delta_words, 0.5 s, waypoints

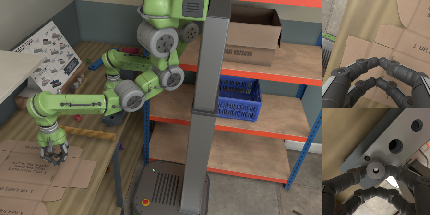R -203 898 1173, 0 100 0, 82 0 57, 22, tips 18 -19 146, 18 19 145, -18 5 140, -18 -6 141. L -364 835 746, 0 100 0, -97 0 -23, 0, tips 18 10 146, 18 -3 146, -18 -6 146, -18 7 146. Base. Camera 985, 2 62 79, 100 -3 0

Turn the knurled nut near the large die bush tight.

R left 19 up 1 near 1 cw 63 close 15t501521491i500472488m500487494r500514494 L right 0t500498500i500504499m500504499r500497499 B500500500
